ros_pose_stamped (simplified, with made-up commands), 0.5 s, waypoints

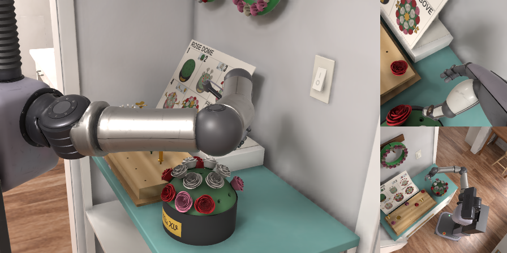R 485 -276 1009, -26 33 -91, 91 -22 -35, 62, tips 13 2 104, 20 77 105, 6 77 105, -8 34 55. Base. Camera -461 -766 1503, 78 50 -39, 55 -84 3
pose: {position: {x: 0.4848, y: -0.2756, z: 1.0087}, orientation: {x: -0.782, y: -0.586, z: 0.008, w: 0.215}}
gripper: {position: 0.0622}
thumb: {thumb_x: 0.0128, thumb_y: 0.0019, thumb_z: 0.1045}
index: {index_x: 0.0204, index_y: 0.0767, index_z: 0.1054}
middle: {middle_x: 0.0056, middle_y: 0.0766, middle_z: 0.1053}
ring: {ring_x: -0.0083, ring_y: 0.0336, ring_z: 0.0555}
base: {forward: 0.0000, left: 0.0000, turn_left: 0.000}

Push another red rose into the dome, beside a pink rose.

pose: {position: {x: 0.5155, y: -0.1680, z: 0.9629}, orientation: {x: -0.864, y: -0.503, z: 0.001, w: 0.007}}
gripper: {position: 0.0625}
thumb: {thumb_x: 0.0120, thumb_y: 0.0017, thumb_z: 0.1044}
index: {index_x: 0.0203, index_y: 0.0769, index_z: 0.1054}
middle: {middle_x: 0.0056, middle_y: 0.0767, middle_z: 0.1053}
ring: {ring_x: -0.0083, ring_y: 0.0338, ring_z: 0.0550}
base: {forward: 0.0001, left: 0.0001, turn_left: 0.000}
